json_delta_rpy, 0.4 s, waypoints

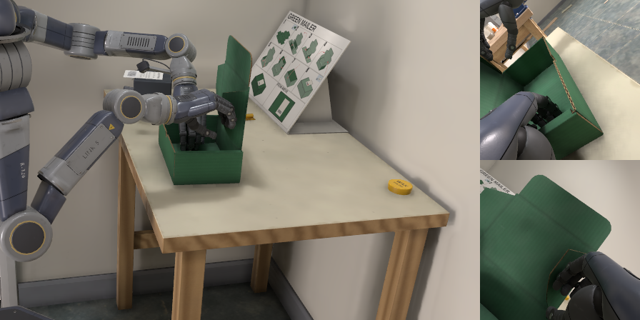R 528 -134 924, 67 12 -73, 72 12 68, 24, tips 15 27 125, 21 66 125, 4 66 125, -13 67 122, -28 69 109. L 507 57 815, 1 -4 -100, 7 100 -4, 62, tips 14 -9 124, 21 -88 125, 4 -84 125, -12 -86 122, -27 -86 110. Base. Camera 84 -1295 1389, 37 84 -40, 93 -36 9

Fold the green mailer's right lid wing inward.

{"right": {"position": {"x": 39.8, "y": 14.7, "z": 6.2}, "rotation": {"roll": -0.8, "pitch": 4.5, "yaw": -4.1}, "thumb": {"thumb_x": 0.1, "thumb_y": 0.2, "thumb_z": -0.5}, "index": {"index_x": 0.1, "index_y": 1.1, "index_z": 0.0}, "middle": {"middle_x": 0.0, "middle_y": 0.0, "middle_z": 0.2}, "ring": {"ring_x": 0.0, "ring_y": -0.2, "ring_z": -0.1}, "little": {"little_x": 0.1, "little_y": 0.2, "little_z": 0.0}}, "left": {"position": {"x": 0.3, "y": 3.9, "z": -13.6}, "rotation": {"roll": 1.6, "pitch": 0.5, "yaw": -0.1}, "grip": 0.48, "thumb": {"thumb_x": 0.1, "thumb_y": -1.9, "thumb_z": 0.3}, "index": {"index_x": 0.1, "index_y": 5.0, "index_z": 0.9}, "middle": {"middle_x": 0.0, "middle_y": 2.5, "middle_z": 2.4}, "ring": {"ring_x": 0.0, "ring_y": 0.3, "ring_z": 0.0}, "little": {"little_x": -0.4, "little_y": -3.3, "little_z": -1.3}}}
